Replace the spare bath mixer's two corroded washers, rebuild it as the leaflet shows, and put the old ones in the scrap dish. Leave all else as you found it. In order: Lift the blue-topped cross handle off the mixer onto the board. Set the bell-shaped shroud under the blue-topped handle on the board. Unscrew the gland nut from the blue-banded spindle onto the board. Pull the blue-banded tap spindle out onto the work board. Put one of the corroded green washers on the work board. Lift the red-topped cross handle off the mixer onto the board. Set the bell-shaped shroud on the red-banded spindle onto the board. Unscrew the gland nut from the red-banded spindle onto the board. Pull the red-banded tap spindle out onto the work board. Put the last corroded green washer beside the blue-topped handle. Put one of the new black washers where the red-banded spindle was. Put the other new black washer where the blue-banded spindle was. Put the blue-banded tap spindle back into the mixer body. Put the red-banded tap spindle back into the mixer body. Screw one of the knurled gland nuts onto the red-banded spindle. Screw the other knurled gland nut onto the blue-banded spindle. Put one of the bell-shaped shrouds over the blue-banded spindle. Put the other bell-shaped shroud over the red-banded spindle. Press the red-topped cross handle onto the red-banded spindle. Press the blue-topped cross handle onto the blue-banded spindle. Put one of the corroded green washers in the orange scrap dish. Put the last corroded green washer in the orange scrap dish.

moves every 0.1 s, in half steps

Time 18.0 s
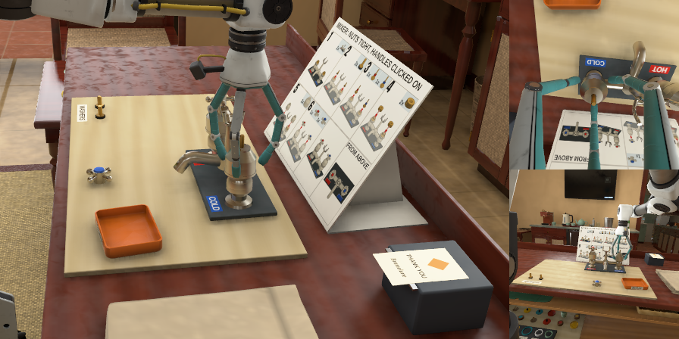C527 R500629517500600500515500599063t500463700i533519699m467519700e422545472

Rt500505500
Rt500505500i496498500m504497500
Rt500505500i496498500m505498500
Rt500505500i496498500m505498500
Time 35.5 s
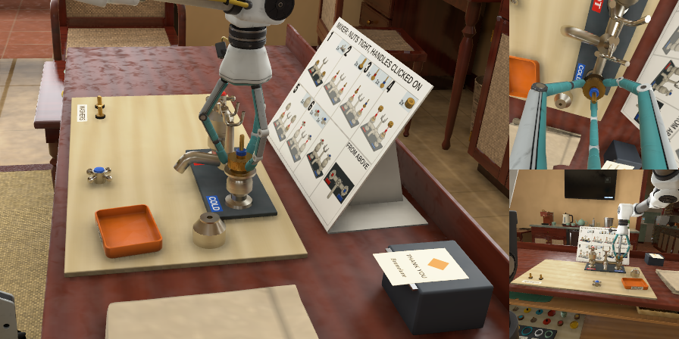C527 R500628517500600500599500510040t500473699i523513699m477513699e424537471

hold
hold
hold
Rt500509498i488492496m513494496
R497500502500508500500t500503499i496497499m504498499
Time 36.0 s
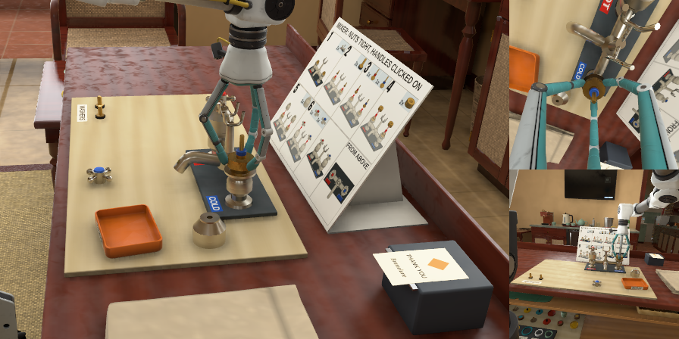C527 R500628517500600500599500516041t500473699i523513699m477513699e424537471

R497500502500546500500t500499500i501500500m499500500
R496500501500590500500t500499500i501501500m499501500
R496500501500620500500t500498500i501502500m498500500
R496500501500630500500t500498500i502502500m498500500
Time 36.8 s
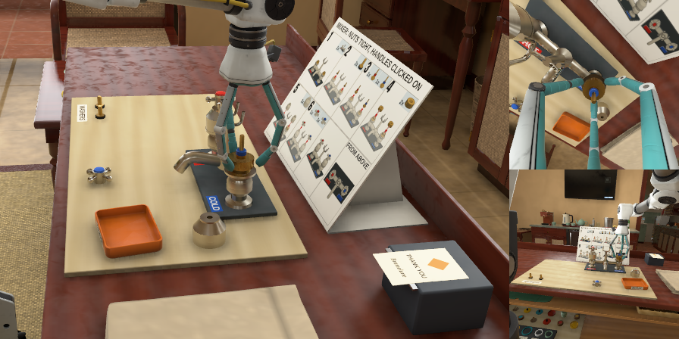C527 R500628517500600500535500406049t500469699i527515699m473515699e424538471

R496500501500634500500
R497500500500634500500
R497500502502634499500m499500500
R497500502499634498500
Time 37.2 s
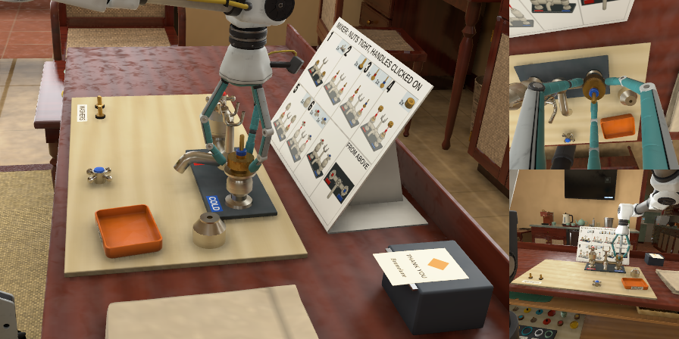C527 R500628517500600501454500411051t500468699i528516699m472516699e424539471

R497500502499634498500
R497500500500634500500
R498500501500634500500
R497500500500634500500
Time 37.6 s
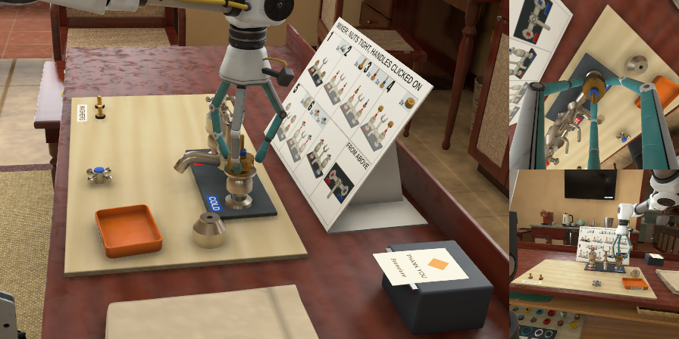C527 R500628517500600500403500474051t500468699i528516699m472516699e423540471

R497500502500632500500
R497500502500632500500
R496500505500634500500
R497500502500634500500
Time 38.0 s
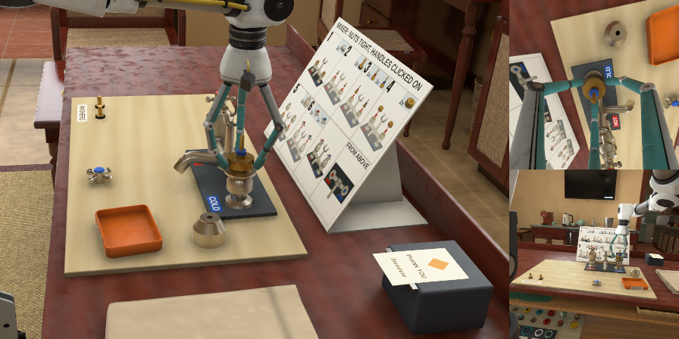C527 R499628516500600500416500554050t500468699i528516699m475517699e423541471

R497500502500634500500
R498500501498626501500t500501500i498499500m502498500
R498500501498588501500t500504500i496498500m504498500
hold
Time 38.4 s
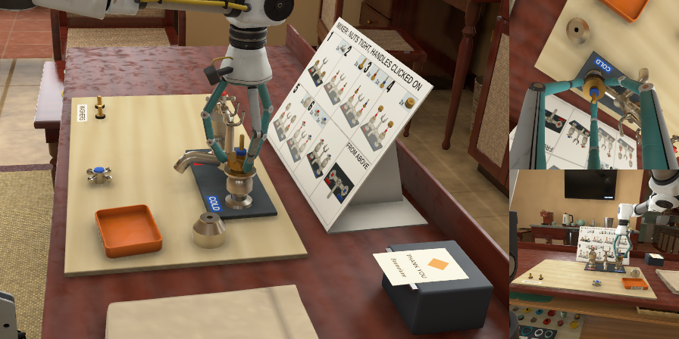C527 R500628517500600500468500595045t500471699i525514699m475514699e423542472

Ri496498500m504498500
Rt500503500i500501500
Rt500499501m499500500
Rt500504499i493496498m506497498
Rt500509497i486492496m513493496
R496500501499494498500t500513496i481489494m518490494
R497498502499454498500m517490495
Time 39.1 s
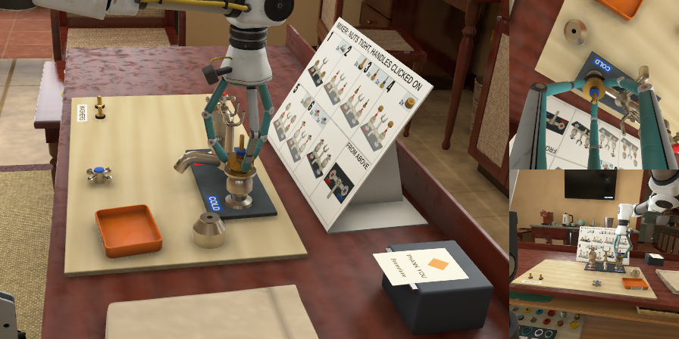C527 R500628517500600500469500595041t500474698i523514699m477513699e423542472

R497498502500410500500i483490495
R498498501500380500500
R498498501500370500500m518492495
R498498501500366500500
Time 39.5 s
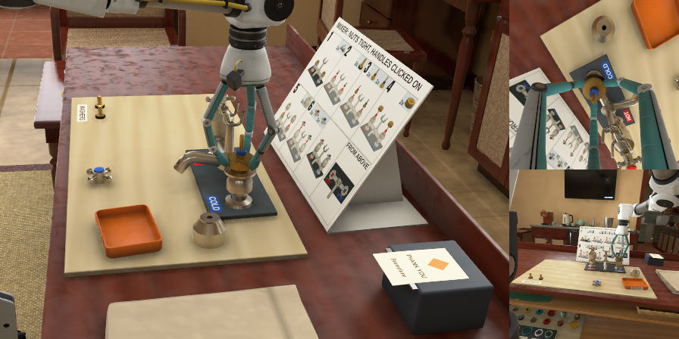C527 R500628517500600500418500558040t500474698i523514699m477513699e423541472

R498498501500366500500
R497498502500366500500
R496498501499366498500
R496498501500366497500
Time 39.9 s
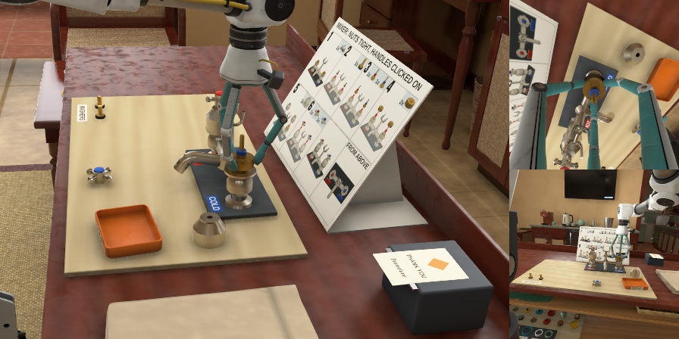C527 R500628517500600500402500479040t500474698i523514699m477513699e423540472

R497498500502366499500
R498498501500366500500
R498500501500366500500
R497500502499366498500
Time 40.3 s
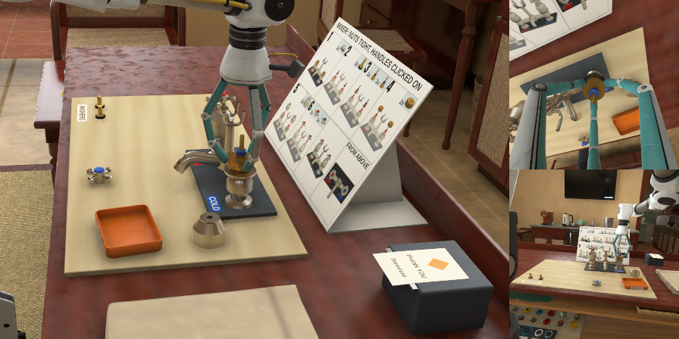C527 R500628517500600500450500414040t500474698i523514699m477513699e424539471

R496500501500366500500
R497500500500366500500
R498500501500366500500
R498500501500366500500
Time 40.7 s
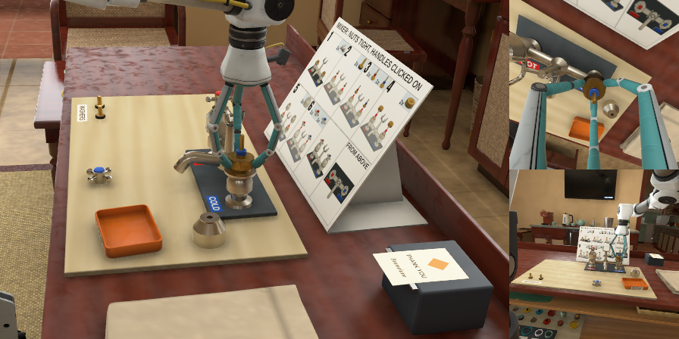C527 R500628517500600500530500405040t500474698i523514699m477513699e424538471

R498500501500366500500
R498500501500366500500
R498500501500366500500t500511498m519493495
R497500500500366500500
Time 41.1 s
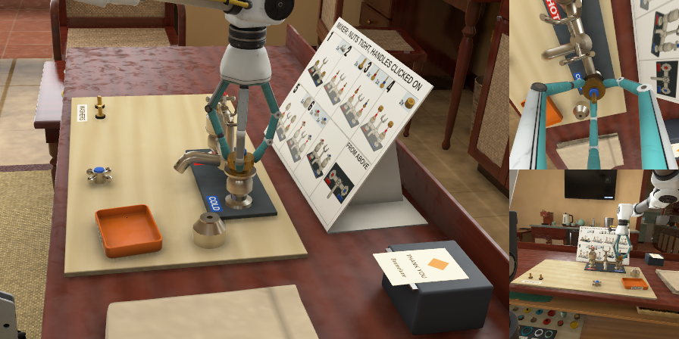C527 R500628517500600500591500458040t500473698i523514699m476513699e424537471

R497500500500374500500
R497500502500412500500
hold
hold
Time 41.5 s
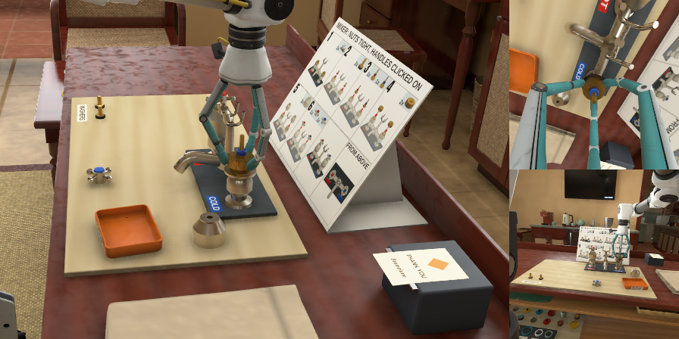C527 R500628517500600500599500515040t500473699i523513699m477513699e424537471

hold
hold
Rt500506499i492495498m509496498
R497500502500508500500t500499500i500500501m501500500
R497500502500546500500i501500500m499500500
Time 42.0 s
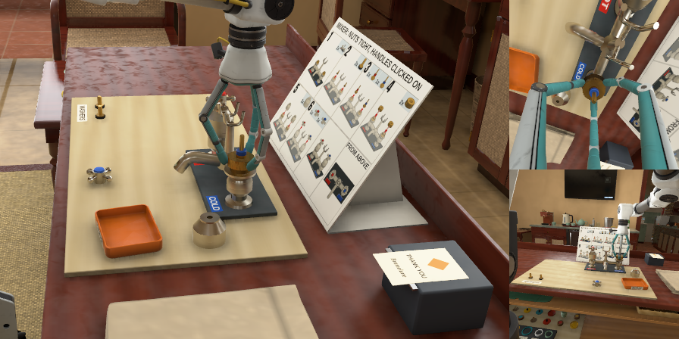C527 R500628517500600500599500512043t500472699i524513700m476514699e424537471

R497500500500588500500t500498500i501501500m499501500
R497502500500620500500t500498500i501502500m498500500
R497500500500630500500t500498500i502502500m498501500
R496500501500634500500
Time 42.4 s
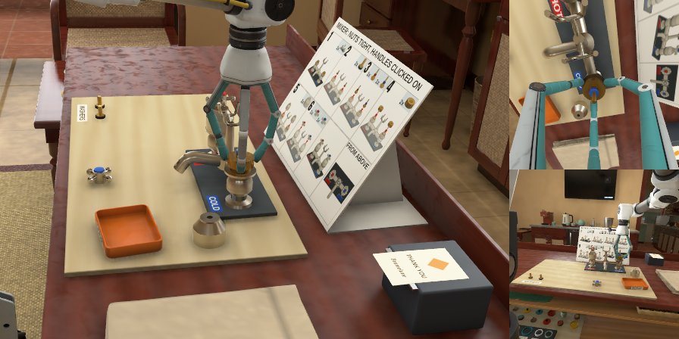C527 R500628516500600500583500444048t500469699i526515699m474515699e424537471

R497498502500634500500i502501500m498501500
R497500502500634500500t500499500m499501500e497512502
R497500502499634498500i501501500m499501500
R497500502499634498500
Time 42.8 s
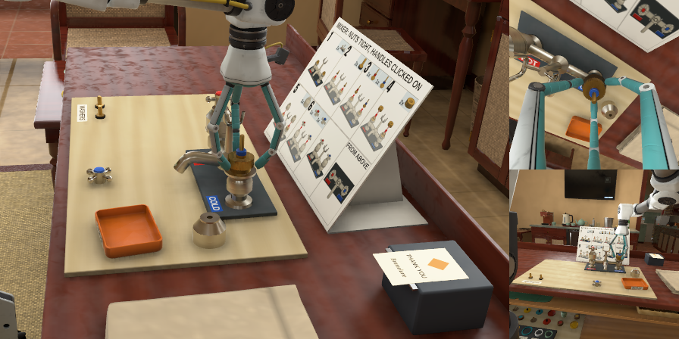C527 R500628517500600500514500401050t500468699i527516699m473516699e424539471

R498500501499634498500
R498500501502634499500t500498501i501500500
R497500500500634500500
R496500501500634500500
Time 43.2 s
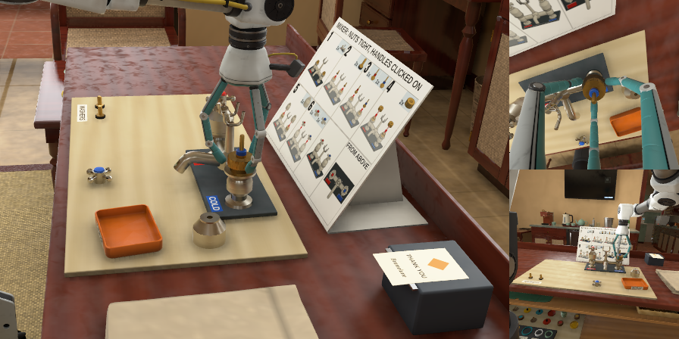C527 R500628516500600500437500423052t500467700i528516699m472516699e423540471

R496498501500634500500
R497500502500634500500
R498500501500634500500
R498500501500634500500
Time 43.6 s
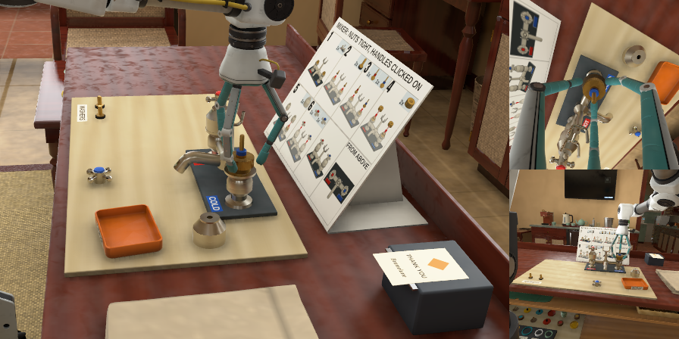C527 R500628516500600500400500495052t500467700i528516699m473517699e423541471

R497500502500634500500
R495500503500634500500
R497500502498634501500
R498500501500634500500
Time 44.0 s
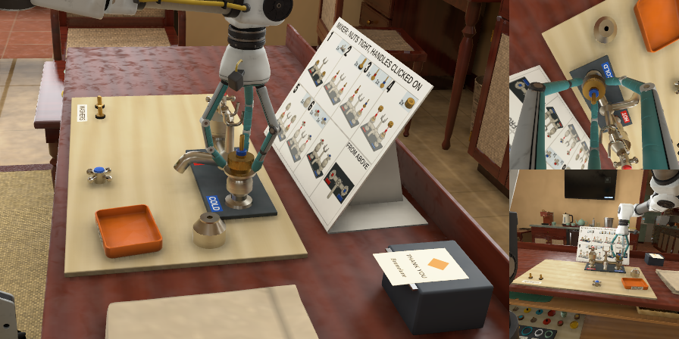C527 R499628516500600501422500563051t500467700i528516699m474516699e423542471

R500500503500626500500t500504499i498499500m502498500
R497500502500586500500t500506500i496498500m503498500
R496498501500542500500i496498500m504498500
Rt500504500i496498500m504498500
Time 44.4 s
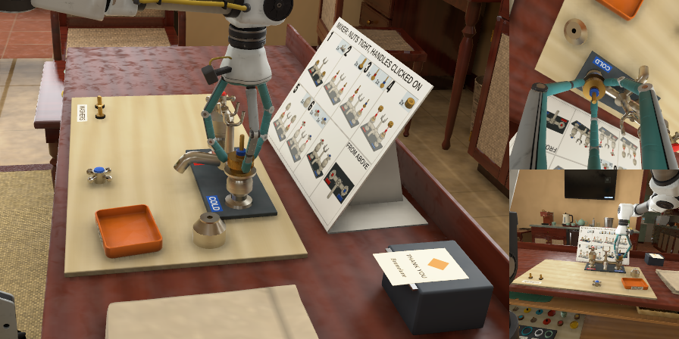C527 R500628517500600501470500595044t500472700i525514699m476514699e423542471

Rt500499500i496498500m504498500
Rt500502500i498499500m501499500
Rt500508498i492496498m507496498
Rt500514497i486492496m513492496
R498500501499492498500t500516495i483490494m518490494
R497500502499454498500
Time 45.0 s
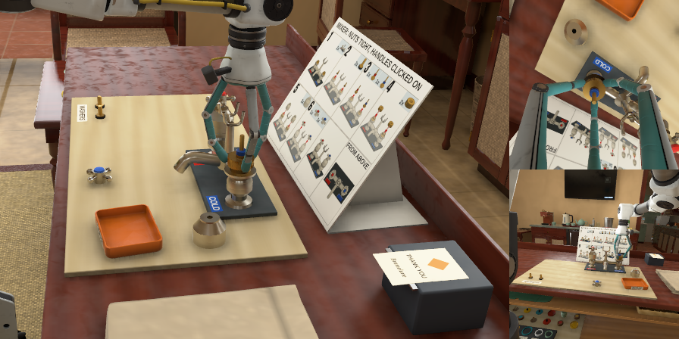C527 R500628516500600500467500594040t500474699i523514699m477514699e423542471

R497500502500410500500t500514496
R497500502500380500500i484489495
R498500501500370500500
R497500502499366498500
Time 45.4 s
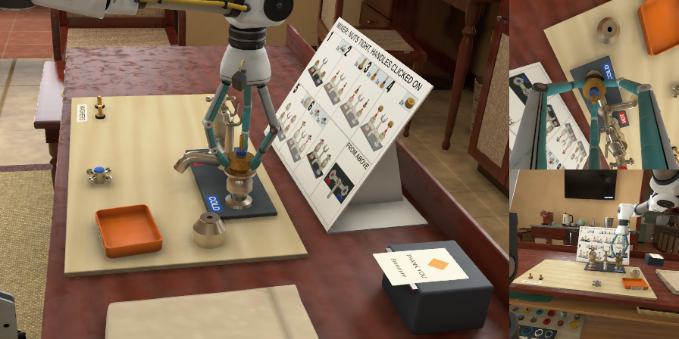C527 R500628517500600501413500549040t500474699i523514699m477514699e423542471

R497500502499366498500
R497500502499366498500
R498500501500366500500
R498500501500366500500
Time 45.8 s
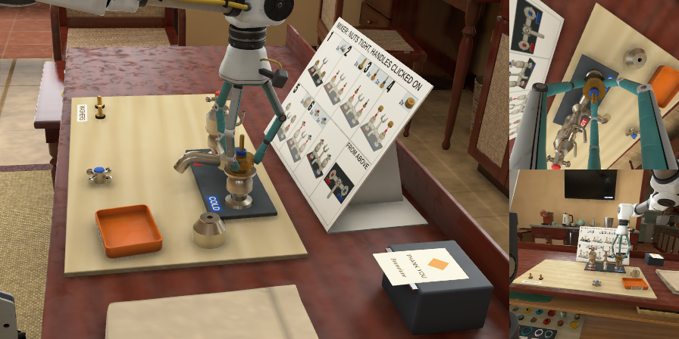C527 R500628517500600500405500469040t500474699i523513699m477514699e423540471

R497500502500366500500
R497500502499366498500
R496500501499366498500
R496500501499366498500
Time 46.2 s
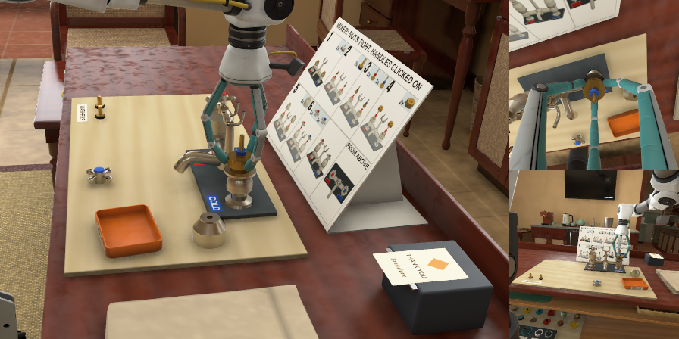C527 R500628517500600500459500409040t500474699i523514699m477514699e424539471

R497500500500366500500
R497500500500366500500
R497500500500366500500
R497500500500366500500
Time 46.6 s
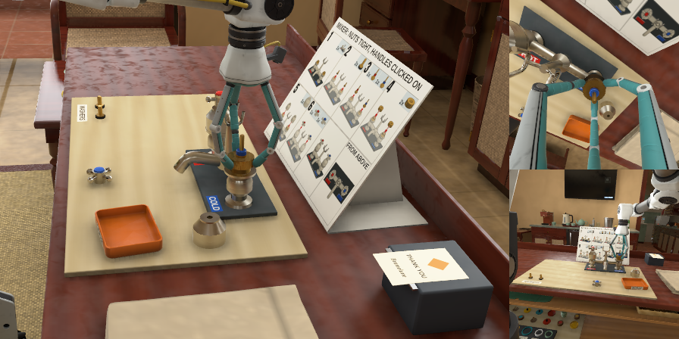C527 R500628517500600500540500408040t500474699i523514699m477514699e424539471

R498500501500366500500
R498500501500366500500
R498500501500366500500
R497500500500368500500
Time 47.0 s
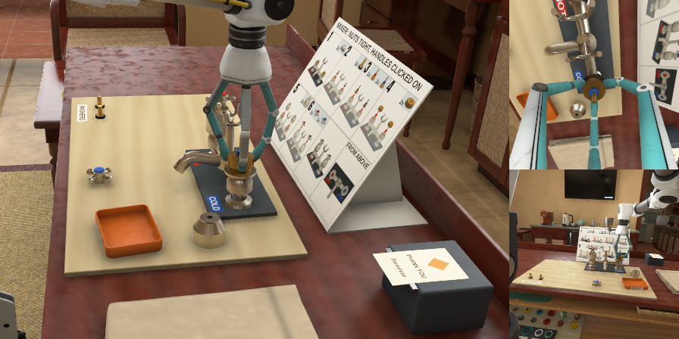C527 R500628517500600500595500467040t500474699i523513699m477514699e424538471

R498500501500374500500
R498502501500412500500
Rm516488495
hold
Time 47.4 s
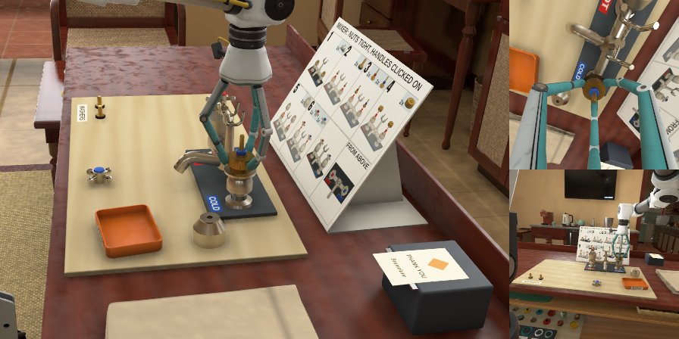C527 R500628517500600500599500515040t500473699i523513699m477513699e424537471

hold
hold
R496494501
R496490501
hold
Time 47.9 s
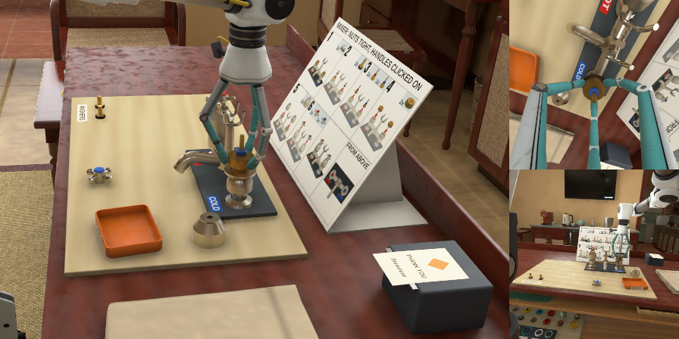C527 R500628517500600500599500515040t500474699i523513699m477513699e424537471

hold
R498496501
hold
hold
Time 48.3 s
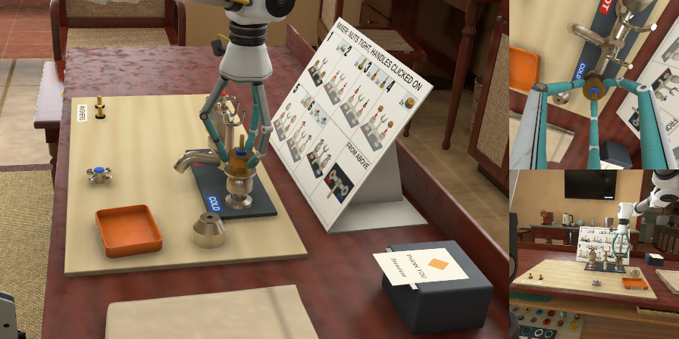C527 R500627517500600500599500515040t500474699i523513699m477513699e424537471

R497490502
R497480502
R496466501
R496456501
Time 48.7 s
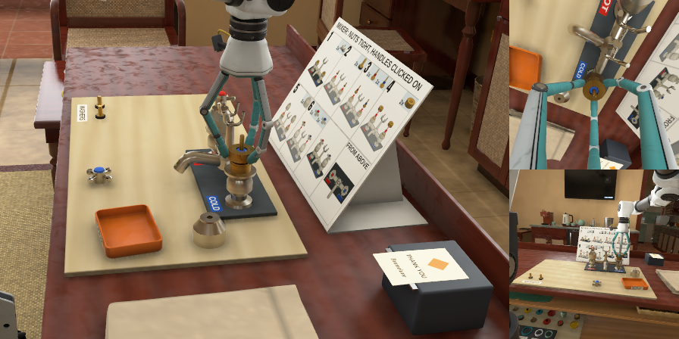C527 R500624517500600500599500515040t500474699i523513699m477513699e424535470

R497440502
R495428503500502500500
R481418511500514500500
R462420522500530500500
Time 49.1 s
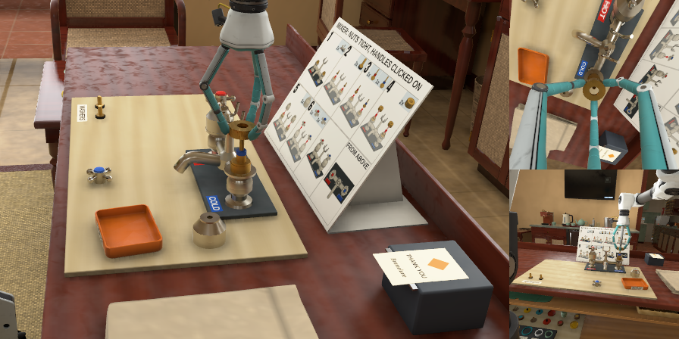C527 R499612517500600500599500513040t500474699i523513699m477513699e424531467

R431442541500542500500
R408472557498546501500
R392502566498546501500
R391524567501546502500
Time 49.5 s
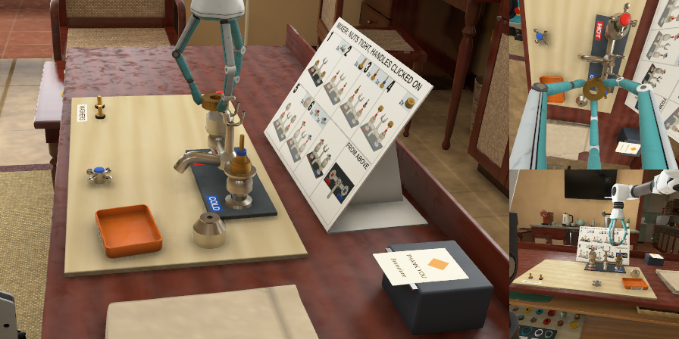C527 R485605526501600500599499486040t500474699i523513699m477513699e422529462

R392540566501546502500t500513497i484490494m517489494
R394548565501546502500
R396556564501546502500
R400562563501546502500
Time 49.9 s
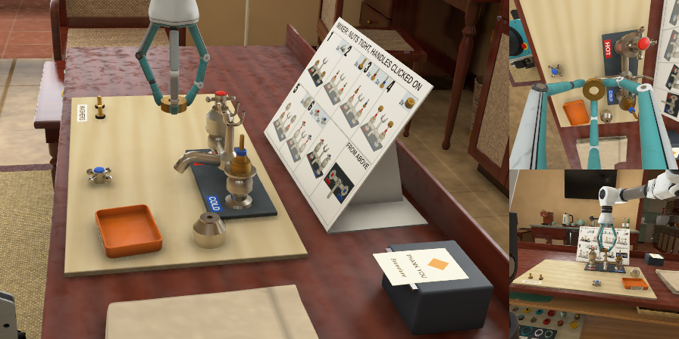C527 R466613537500600500591500459040t500473699i522513699m477513699e420534461

R405570560500546500500
R407576559501546502500
R412584555501546502500
R418588550501546502500
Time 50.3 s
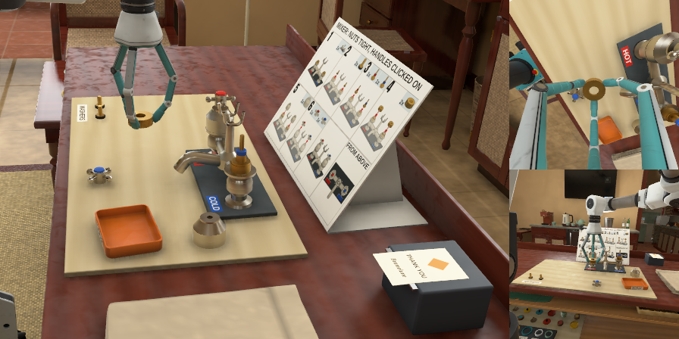C527 R450627547500600500576500435040t500473699i522513699m477513699e420542465

R430594542500546500500
R444592535500546500500
R462582522500546500500
R479566512502544499500
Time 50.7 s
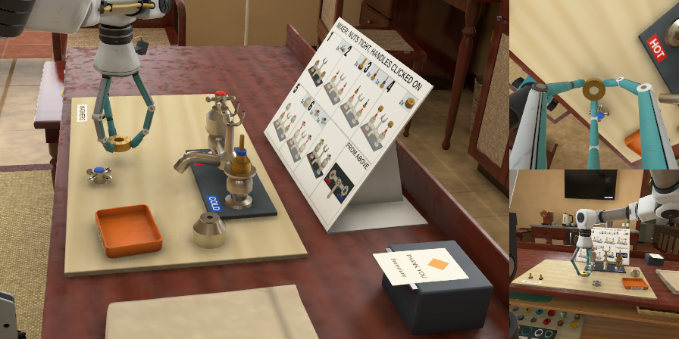C527 R439643554499600500554500416040t500473699i522513699m477513699e418552470

R491546504502530499500
R495530503500516497500t500510498i488492497m513491496
Rt500503499i496497499m504497499
Rt500499500i501500500m499500500
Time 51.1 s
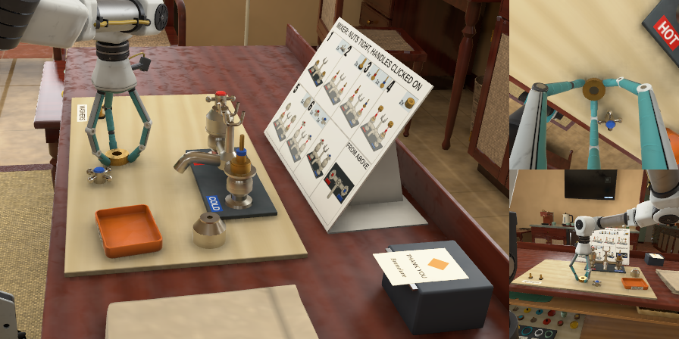C527 R438649555500600500542500409041t500473699i523513699m477513699e417555471

R497502500t500499500i501501500m499501500
Rt500499500i501501500m498501500
Rt500498500i502501500m498501500
Rt500496500i503502500m497502500
hold
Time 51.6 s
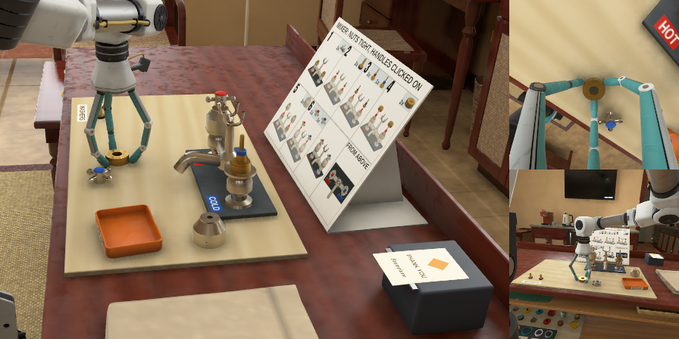C527 R438649554501600500542500409049t500468699i527515699m474515699e417555471

Rt500498500m497502500
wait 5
R498502501
hold
hold
R498484501
R502462499500502500500t500502500i498499500m501499501
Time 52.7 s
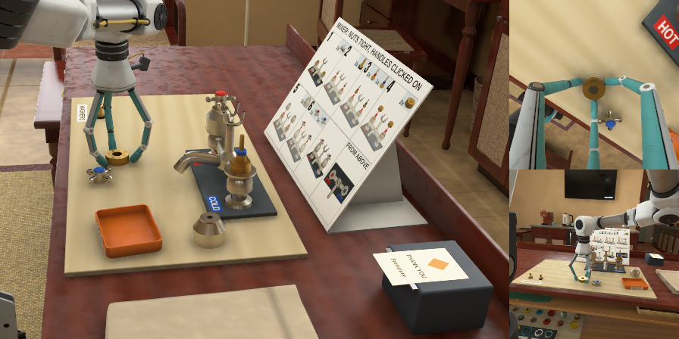C527 R438648554501600500542500409052t500467699i527516699m471517699e417555471

R513428494500516500500t500508500i493496500m506496500
R524404485498530501500t500512500i490494500m510494500
R544394472500542500500t500501500i499499500m502499500
R560398460500546500500t500506498i492495498m509495498
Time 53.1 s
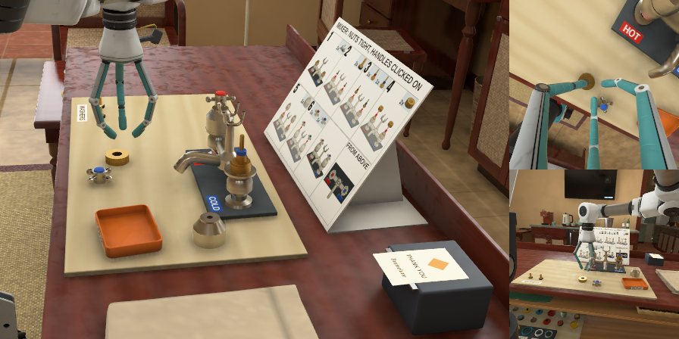C527 R442634552501600500527500404034t500477699i520511699m479512699e418549467

R574408453500546500500t500502500i498499500m501499500
R584416448498546501500m504498500
R588424445498546501500t500498501m500500501
R593430441500546500500t500505499i492496498m508495498
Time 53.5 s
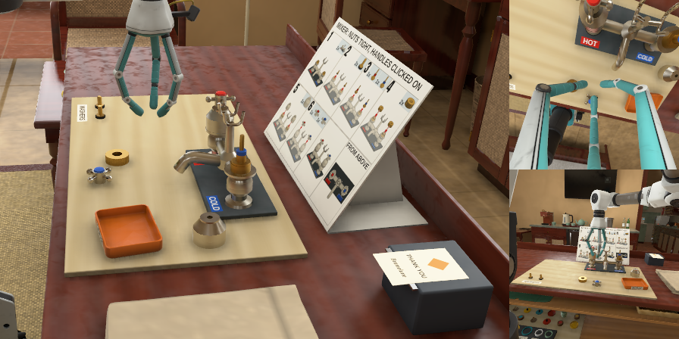C527 R459616541500600500495500400030t500478699i518510699m482510699e419541462

R597438439500544500500t500501500i500500501m501500500
R599446435500544500500t500504499i496497499m504498499
R601454436499546498500t500498501i504502502m496502502
R603464435499546498500i503502500
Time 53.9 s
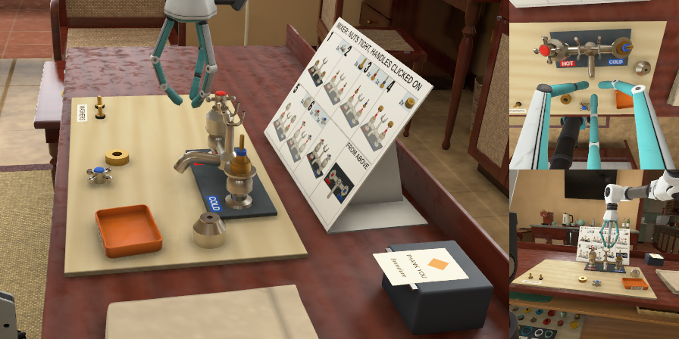C527 R475608531499600500471500404022t500481699i514508699m485509698e420536461

R606478435499546498500
R604494436499546498500m499501500
R588520445499546498500
R564540459499544498500
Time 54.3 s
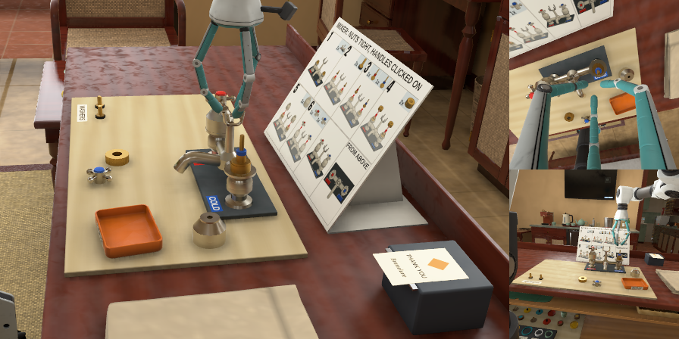C527 R496607519499600500442500419029t500480700i518510699m482510700e423534466

R536546475499544498500
R516538488498542497500
R503524498498530497500
hold
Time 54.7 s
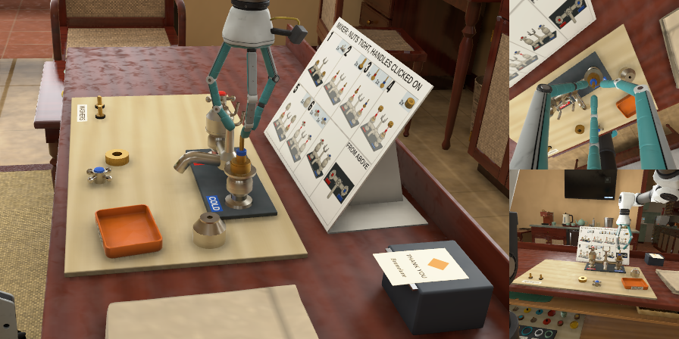C527 R500613516500600500425499434029t500480700i518510699m482510700e424536469

R497504502
hold
hold
R496520501
R496540501
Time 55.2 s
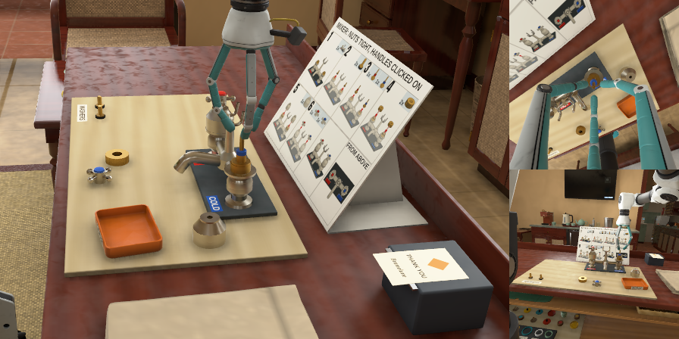C527 R500614516500600500424500434029t500479700i518510699m482510700e424536469

R497558502
R498558501
R497550502
R497534500
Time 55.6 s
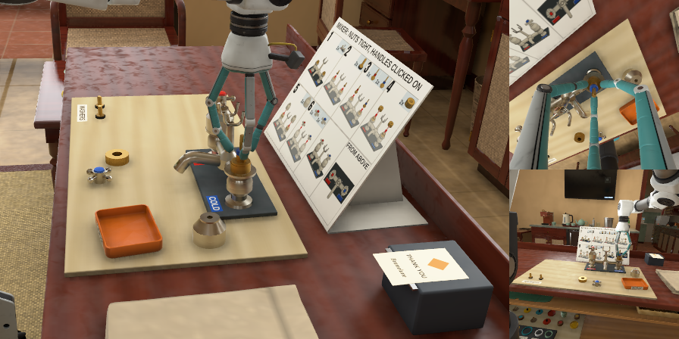C527 R500624516500600500425499434029t500480700i518511699m482510700e423540471

R496518501
R496508501
hold
Rt500503500i498499500m503499500
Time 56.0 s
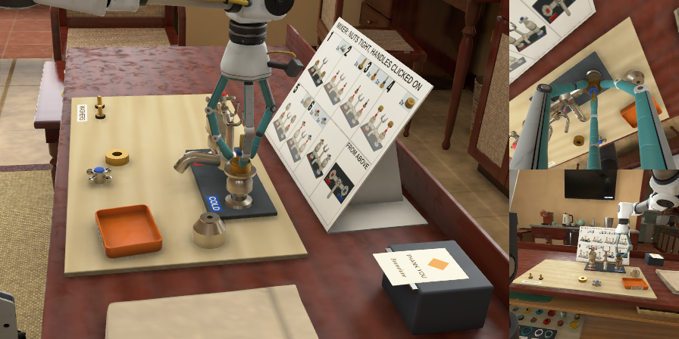C527 R500627516500600500425500434029t500480700i518510699m482510700e423541471

Rt500505500i496498500m504497500
Rt500505500m504497500
Rt500505500i497498500m504497500
Rt500505500i497498500m505498500
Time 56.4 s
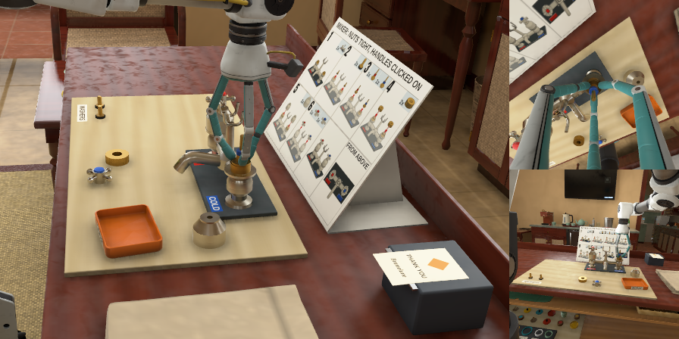C527 R500626516500600500425500434019t500485700i514508699m486508700e423541471

Rt500501500i497498501m501500500
Rt500503499i499499500m503498499
Rt500506497i494496497m508494496
Rt500509497i491495496m512492495
hold
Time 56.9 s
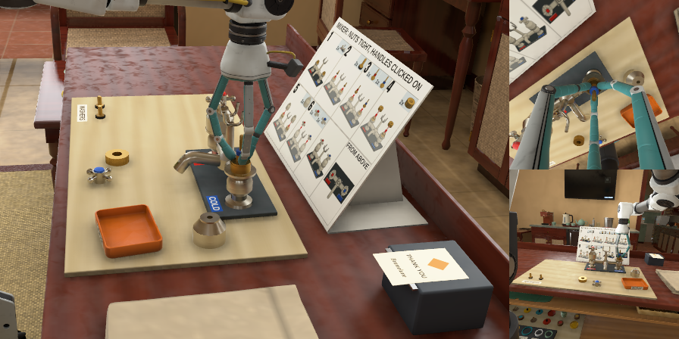C527 R500626516500600500425500434016t500487699i512507699m486508700e423541471

hold
R498492501
R498482501m512493496
R498470501i493494497
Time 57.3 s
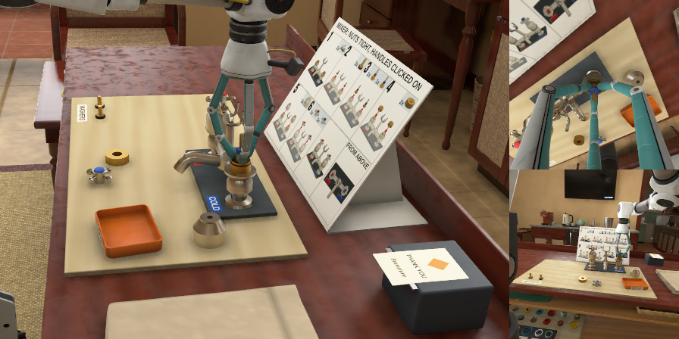C527 R500625516500600500425500434013t500488699i511508699m489507699e423541471

R493462500502502499500t500505498i496496498m505497498
R472466502500504500500
R446476504500508500500i495496498
R413498505500508500500t500506498i493495497m506496497
